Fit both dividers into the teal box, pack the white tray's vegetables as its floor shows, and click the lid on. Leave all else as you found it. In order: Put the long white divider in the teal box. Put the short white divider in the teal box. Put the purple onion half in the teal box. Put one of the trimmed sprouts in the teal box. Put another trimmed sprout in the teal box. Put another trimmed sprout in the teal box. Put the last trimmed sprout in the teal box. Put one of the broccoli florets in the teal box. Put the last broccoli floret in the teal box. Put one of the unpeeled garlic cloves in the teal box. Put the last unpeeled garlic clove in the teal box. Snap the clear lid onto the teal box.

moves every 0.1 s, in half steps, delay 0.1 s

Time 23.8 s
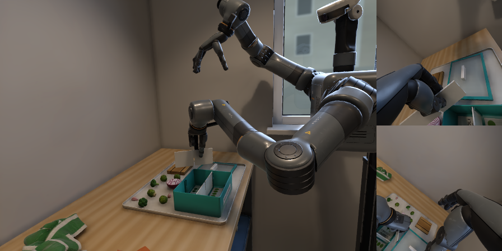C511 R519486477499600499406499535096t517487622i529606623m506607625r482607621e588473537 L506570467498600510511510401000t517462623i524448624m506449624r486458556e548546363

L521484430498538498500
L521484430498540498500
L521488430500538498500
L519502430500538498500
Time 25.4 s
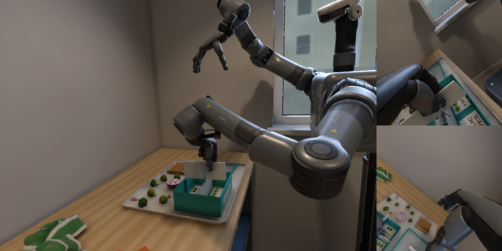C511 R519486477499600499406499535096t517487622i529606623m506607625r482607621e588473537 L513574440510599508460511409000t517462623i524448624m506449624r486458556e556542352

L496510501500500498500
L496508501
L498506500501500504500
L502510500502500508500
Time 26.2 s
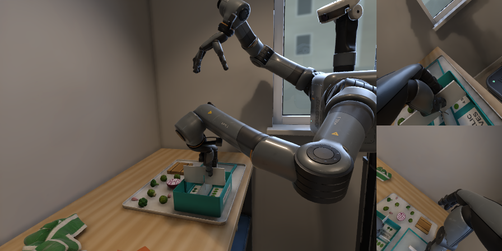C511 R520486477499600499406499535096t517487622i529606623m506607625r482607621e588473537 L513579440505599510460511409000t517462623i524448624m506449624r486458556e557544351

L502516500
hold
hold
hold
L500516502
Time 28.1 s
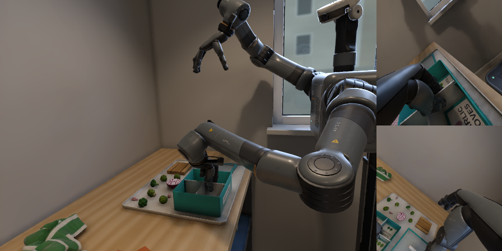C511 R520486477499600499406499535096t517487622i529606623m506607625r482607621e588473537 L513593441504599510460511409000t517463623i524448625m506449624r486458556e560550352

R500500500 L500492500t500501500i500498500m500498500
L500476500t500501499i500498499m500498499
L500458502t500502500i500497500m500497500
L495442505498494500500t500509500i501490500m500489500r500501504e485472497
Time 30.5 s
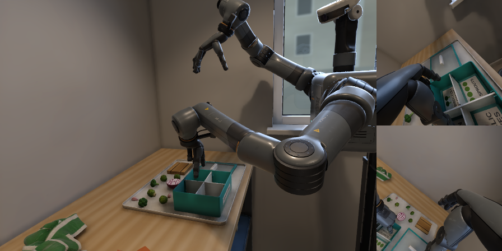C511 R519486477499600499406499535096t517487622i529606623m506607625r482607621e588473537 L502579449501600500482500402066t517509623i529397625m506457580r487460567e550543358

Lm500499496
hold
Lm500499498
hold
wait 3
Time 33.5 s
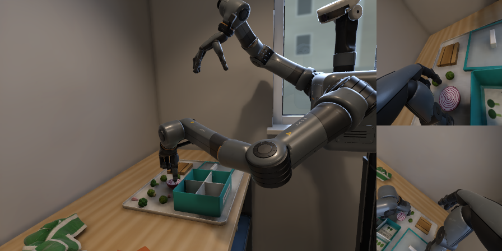C511 R520486477499600499406499535096t517487622i529606623m506607625r482607621e588473537 L476590466500600500530500405049t517498624i528409625m506456575r487460567e542549377

L505540511
L501534506
L500524500
L500516500
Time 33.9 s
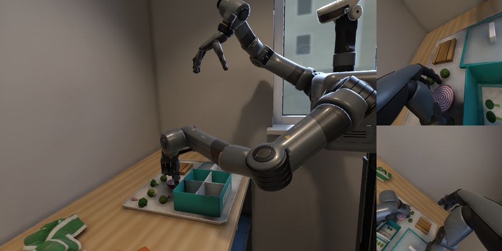C511 R519486477499600499406499535096t517487622i529606623m506607625r482607621e588473537 L477598468500600500530500405049t517498624i528409625m506456575r487460567e543552379

L500508500
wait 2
Lt500499500i500504500
Lt500496500i499506500
hold
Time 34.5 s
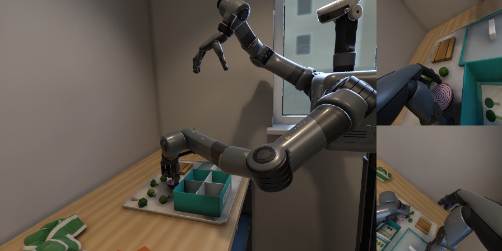C511 R519486477499600499406499535096t517487622i529606623m506607625r482607621e588473537 L476600467500600500530500405048t517498624i528410625m506456575r487460567e543553379

Li499506500
Lt500497500i499505500
Lt500497500i499505500
Li500505500
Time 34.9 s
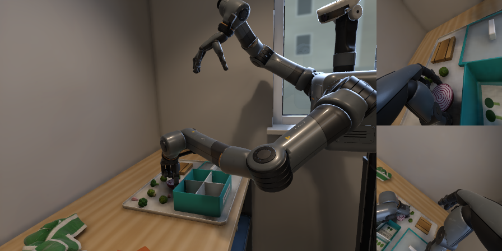C511 R519486477499600499406499535096t517487622i529606623m506607625r482607621e588473537 L476600467500600500530500405040t517494624i527418625m506456575r487460567e543553379

Lt500497500i500505500
Li500501500
Lt500499500i500503500
Lt500495500i499507499m500500498r500500498
Lt500491500i499511499m500500497r500500497
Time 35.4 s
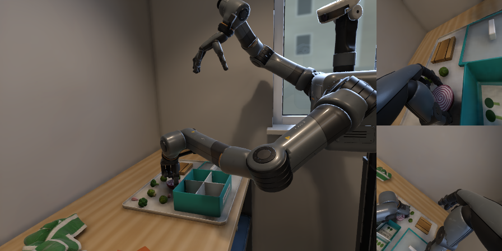C511 R519486477499600499406499535096t517487622i529606623m506607625r482607621e588473537 L476600467500600500530500405037t517492624i526421625m506456575r487460567e543553379

L500496500i499509499
L502482500t501489500i499510499m500500497r500500497
L502464498500498500500t502488499m500500497r500500497
L503452495500488502500m500500497
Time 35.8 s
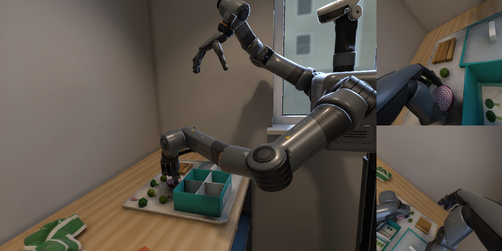C511 R519486477499600499406500535096t517487622i529606623m506607625r482607621e588473537 L477597467500600500530500405035t516491624i526423625m506456571r487460563e543552379

L505452493503478503500t502490499i499510498m500500497r500500497
L506460490503470503500
L506468488501464504500m500500497r500500497
L508472488501462504500
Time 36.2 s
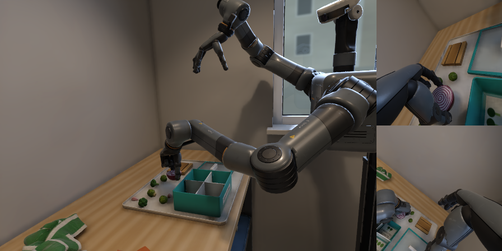C511 R519486477499600499406500535096t517487622i529606623m506607625r482607621e588473537 L477588466498600501547502412034t516490623i526423625m506456568r487460560e544551375

L507474486501462504500i499510499m500500497r500499498
L509476484501462504500
L510478481500462502500e511504483
L512480479501462504500m500499499r500499499e511504485
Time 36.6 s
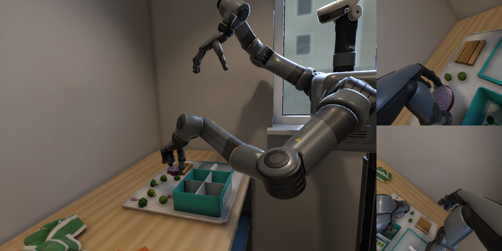C511 R519486477499600499406500535096t517487622i529606623m506607625r482607621e588473537 L479583462495600501570504429034t516490623i526423625m506456565r487459557e547552371

L511484477501462504500
L511486477503462503500
L513488475503462503500
L515492474501462504500
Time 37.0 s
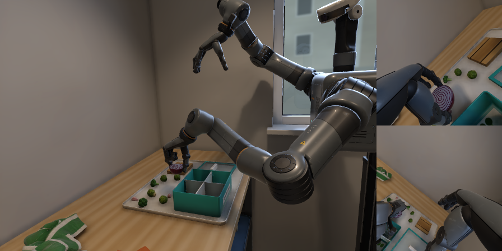C511 R519486477499600499406499535096t517487622i529606623m506607625r482607621e588473537 L481579457492600500587507451035t516490623i526423625m506455564r487458557e550554368

L515494474500462502500
L513496475500462502500
L513498475501462504500
L515500474499462504500
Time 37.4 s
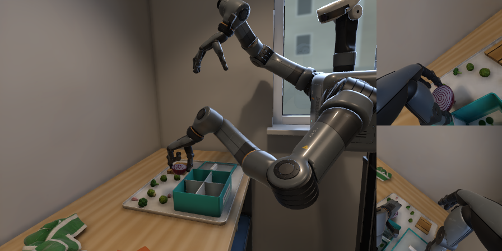C511 R519486477499600499406500535096t517487622i529606623m506607625r482607621e588473537 L484578451489599498598510482035t516490623i526423625m506455564r487458557e553558368

L515498474501462504500
L512498473501462504500
L514500472500462502500e500508508
L514500472500462502500
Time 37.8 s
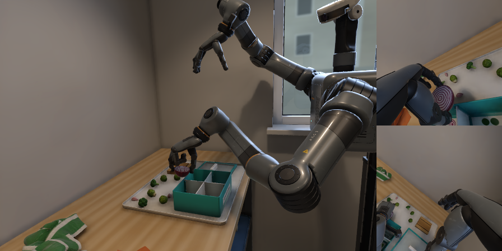C511 R519486477499600499406499535096t517487622i529606623m506607625r482607621e588473537 L487578446488599496599513507035t516490623i526423625m506455564r487458557e554560370

L512500473501462504500
L513500475501462504500
L513500475500462502500
L513500476500466502500
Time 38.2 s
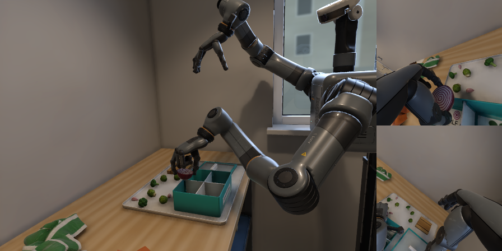C511 R519486477499600499406499535096t517487622i529606623m506607625r482607621e588473537 L490578440486599494593515535035t516490623i526423625m506455564r487458557e554563372

L512500483500470502500e477468491
L513498487501470504500e436378453
L513498475499468504500e428336447
L509500467498474500500e460386468
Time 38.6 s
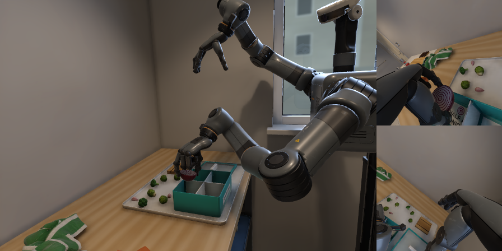C511 R519486477499600499406499535096t517487622i529606623m506607625r482607621e588473537 L492578436485598491581518556035t516490623i526423625m506455564r487458557e548553369

L504500483500488498500e488456491
L502500498502496498500e498490498
hold
hold
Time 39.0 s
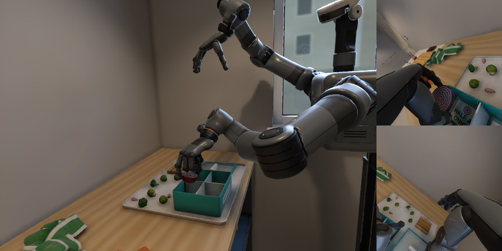C511 R520486477499600499406499535096t517487622i529606623m506607625r482607621e588473537 L493578432486599489576517563035t516490623i526423625m506455564r487458557e543538365

L498504500500502498500
L496512501499502496500
L497526503
L497542503
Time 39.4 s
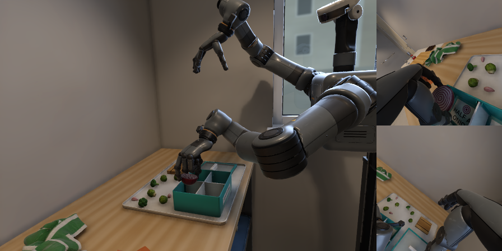C511 R519486477499600499406499535096t517487622i529606623m506607625r482607621e588473537 L493580432488599489577516562035t516490623i526423625m506455564r487458557e543539365

L498552500
L500558500
L502552500
L502538500
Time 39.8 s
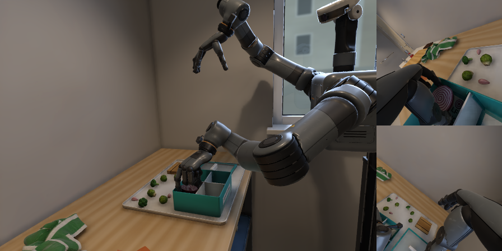C511 R519486477499600499406499535096t517487622i529606623m506607625r482607621e588473537 L492591433488599489577516562035t516490623i526423625m506455564r487458557e544543366

L500520500
L500506500
hold
hold
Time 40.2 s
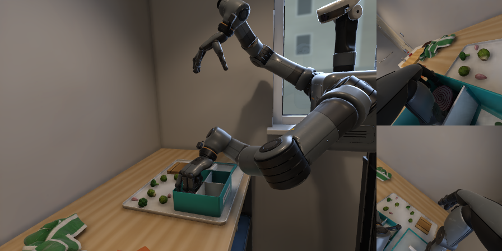C511 R519486477499600499406499535096t517487622i529606623m506607625r482607621e588473537 L493595432488599489577516562035t516490623i526423625m506455564r486458557e545545367

Lt502490500r500499500
L500498500t501495500i499505499
Lt500501500i500499500r500501500
L500496500r500501500e496492499
L500492500t500502500i500498500
L500476500t500502500i500498500
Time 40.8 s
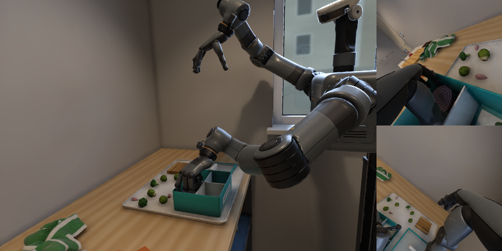C511 R519486477499600499406499535096t517487622i529606623m506607625r482607621e588473537 L492595432488599489577516562037t516492623i526421625m506455564r487458557e545544367

L500458502t500503500i500497500
L498436502
L491422504500502498500t501500500i500496500m500501505r500501504
L464426512505502493500t500497500m500500506r500501505e482466510
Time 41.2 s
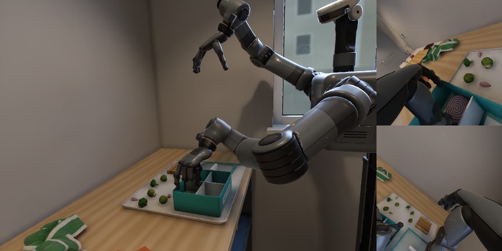C511 R519486477499600499406499535096t517487622i529606623m506607625r482607621e588473537 L492584433488599489577516562041t516495623i527419625m506455564r487458557e544542366

L435448519508502490500m500500506r500500507
L419488525510504490500t500497500m500500506r500501506
L423526524510504490500m500501505r500501505
L444556517510502490500
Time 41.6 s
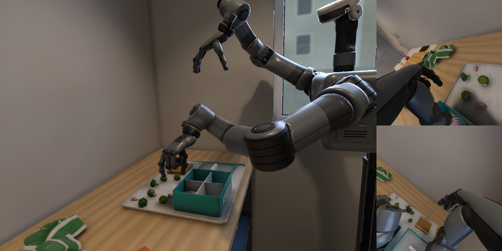C511 R519486477499600499406499535096t517487622i529606623m506607625r482607621e588473537 L477578438496600496579505561039t516492623i527416625m506456573r487460565e539537373

L469572509508502492500m500500502
L488566503e503518505
L496546501
L500524500
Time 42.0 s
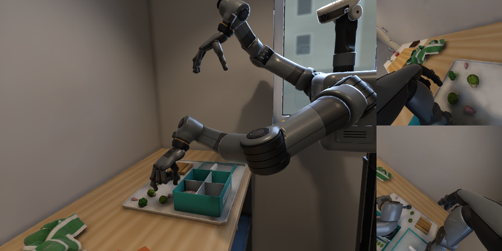C511 R519486477499600499406499535096t517487622i529606623m506607625r482607621e588473537 L472590439500600499580500560039t516491623i527416625m506456575r487460566e539540375

hold
hold
hold
L493510497t500496500i499505500
L487518497
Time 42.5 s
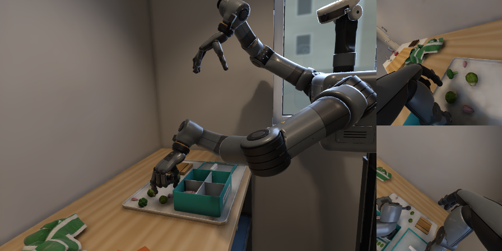C511 R520486477499600499406499535096t517487622i529606623m506607625r482607621e588473537 L472592439500600500580501560039t516491623i527416625m506456575r487460566e539542375

L485522497t500496500
L485520497502500500500t500497500i499505500
L491526498t500497500
L498530498t500497500
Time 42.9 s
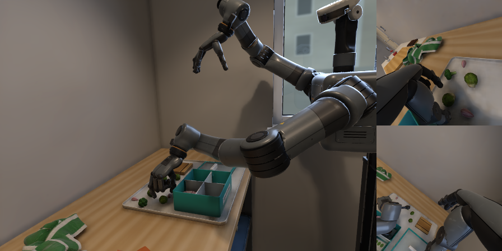C511 R519486477499600499406499535096t517487622i529606623m506607625r482607621e588473537 L469596438500600500580500560032t517487623i526421625m506456575r487460566e539543376

L500524500t500496500
L500516500i500504499
L500510500t500499500i500501500
Lt500498500i500503500
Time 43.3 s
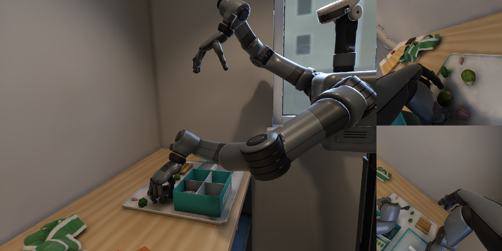C511 R519486477499600499406499535096t517487622i529606623m506607625r482607621e588473537 L469601438500600500580500560026t517483623i526425625m506456575r487460566e540545377

Lt500499500i500498500
Li500499500
Lt500498500i500503500
Lt500495500
Li500505500
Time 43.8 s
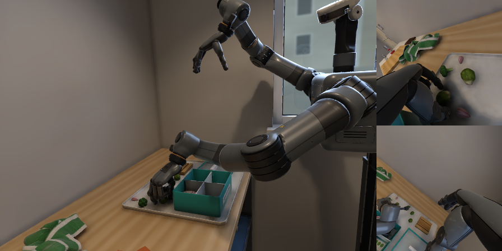C511 R519486477499600499406499535096t517487622i529606623m506607625r482607621e588473537 L469602438500600500580500560023t517481623i526427625m506456575r487460566e540545377

Lt500496500i500505500
Lt500496500i500505500
Lt500496500i500505500
Lt500496500i500505500
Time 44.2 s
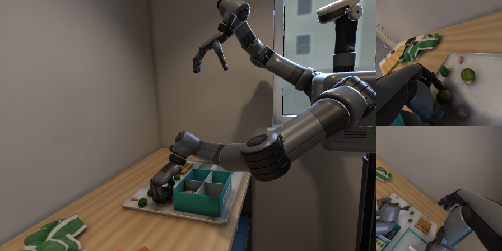C511 R519486477499600499406499535096t517487622i529606623m506607625r482607621e588473537 L469602438500600500580500560016t517477624i525433625m506456575r487460566e540545377

Lt501498499i500503499
Lt501494499i500506498m500500498r500500498
Lt501490498i499509497m500500497r500500497
L500496500
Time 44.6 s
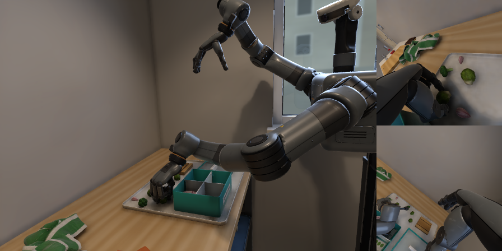C511 R519486477499600499406499535096t517487622i529606623m506607625r482607621e588473537 L469602438500600500580500560014t517476623i525435625m506456574r487460565e540545377

L500482500t501490498i499510498m500500497r500500497
L502466500t502490498m500500497r500500497
L506444501496500501500i499510497m500500497e491476498
L511426504492500500500m500500497r500500497e488468501
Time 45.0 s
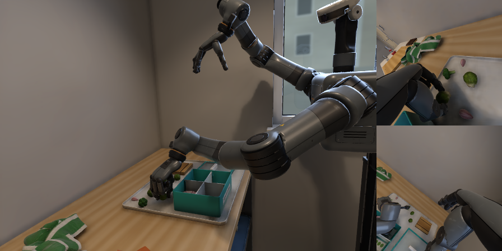C511 R519486477499600499406500535096t517487622i529606623m506607625r482607621e588473537 L469597438500600500580500560011t516474623i525436625m506456570r487460562e540544377

L526416506487498499500e487470505
L547422510481496498500m500500497r500499497e488476511
L569440513479496499500e491486512
L585462520479498499500t503490498m500500497r500499498e484460512
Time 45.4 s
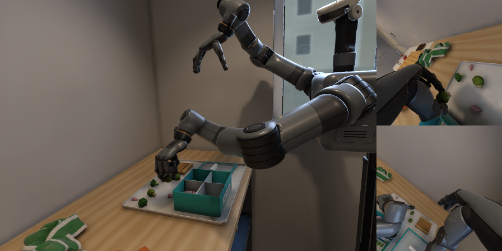C511 R519486477499600499406500535096t517487622i529606623m506607625r482607621e588473537 L476580439500599489579507561010t516474623i525437624m506456567r487459559e537538377

L593486520479498499500e474404512
L596498517479496499500e471374527
Re500500500 L600508514479494499500m500499499r500499499e478382546
L602510514479496497500e485396567
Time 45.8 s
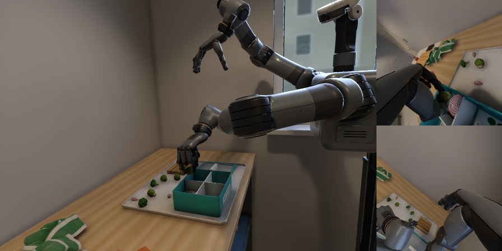C511 R519486477499600499406499535096t517487622i529606623m506607625r482607621e588473537 L496577443500597475577516561010t516473623i525438624m506456564r487459557e533521381

L595510513479496497500e492416572
L589510512481496498500e497434577
L570508509485496499500e501458566
L551504507489496498500e501474551
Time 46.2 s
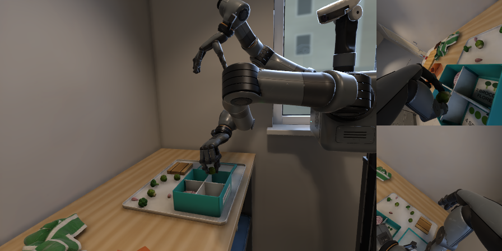C511 R520486477499600499406500535096t517487622i529606623m506607625r482607621e588473537 L516579445501592461576524560010t516473623i525438624m506455564r487458556e531503395

L530504504493498497500e502484526
hold
hold
hold
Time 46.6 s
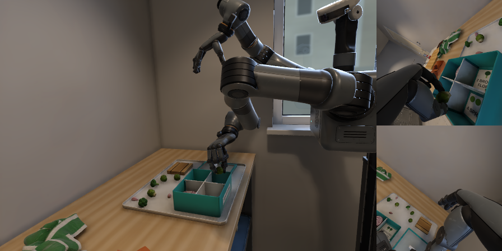C511 R519486477499600499406499535096t517487622i529606623m506607625r482607621e588473537 L521579446502591458575526560010t516473623i525438624m506455564r487458556e531499402

L500520502500498498500e500502516
L498540502e501500531
L498552502e503494538
L500556502e506490544
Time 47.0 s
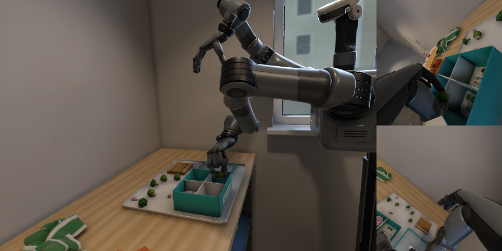C511 R519486477499600499406499535096t517487622i529606623m506607625r482607621e588473537 L521586446504590457575526561010t516473623i525438624m506455564r487458556e531498407

L500554500e506498544
L500550500e503510530
L500538500
L500526500
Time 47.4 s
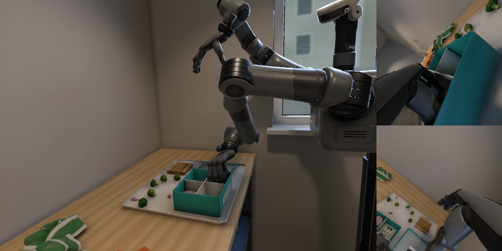C511 R520486477499600499406499535096t517487622i529606623m506607625r482607621e588473537 L521596446503590457575526561010t516473623i525438624m506455564r487458556e532499413

hold
L502504500
hold
hold
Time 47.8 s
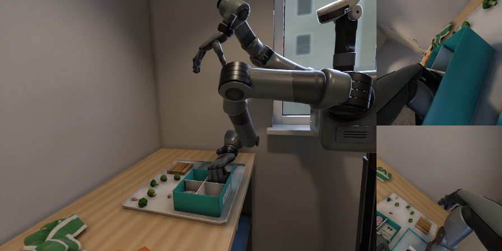C511 R520486477499600499406499535096t517487622i529606623m506607625r482607621e588473537 L521599446503591458575526561010t516473623i525438624m506455564r487458556e532501414

L500498500t502493498i500506498r500499500
L498496500t501498500i500502500r500499500
Lt500501500i500499500r500501500
L500492500t500502500i500499500r500501500
L502474500t500502500i500498500
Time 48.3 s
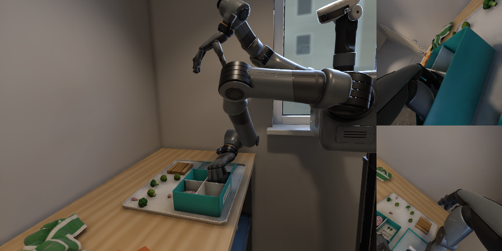C511 R519486477499600499406499535096t517487622i529606623m506607625r482607621e588473537 L520598446503591458575526561012t516474623i525436625m506455564r486458556e532501414

L500452500t500502500i500498500e510454498
L500426500t500503500i500496500e518426500
L495410507502500500500i500498500e529408500
L474426529510500500500i500497500m500501504r500501503e524432499
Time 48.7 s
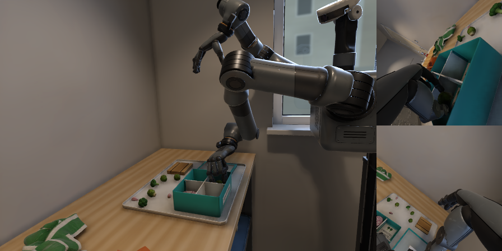C511 R519486477499600499406500535096t517487622i529606623m506607625r482607621e588473537 L520588446503591458575526561016t516477623i525434625m506455564r487458556e534492413

L448456553516502500500i500497500m500501507r500501505e512472499
L430486569520504499500t501500500m500502507r500501508e500506508
L423506575522504499500m500500506e494522518
L423514577523504501500m500500504r500500505e490534521
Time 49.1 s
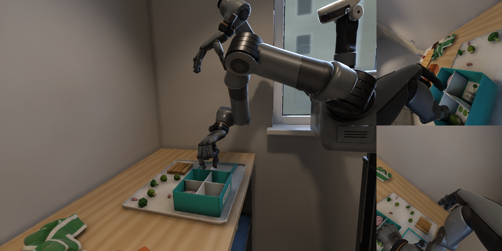C511 R520486477499600499406499535096t517487622i529606623m506607625r482607621e588473537 L508578458503595470576517562019t516478623i526430625m506457571r487459563e536485415

L425514577523504503500m500499503r500500503e488544519
L425514577525504502500m500500502e490544521
L427518574525504502500e494542528
L432532569523504503500e496548530
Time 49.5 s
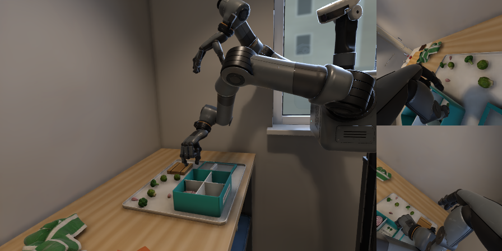C511 R520486477499600499406499535096t517487622i529606623m506607625r482607621e588473537 L492581475501599487578507563019t517478623i526429625m506456574r487459566e534494420

L444544558521504501500e496554530
L465550537515504501500e499544521
L485546516509502502500
L497528503
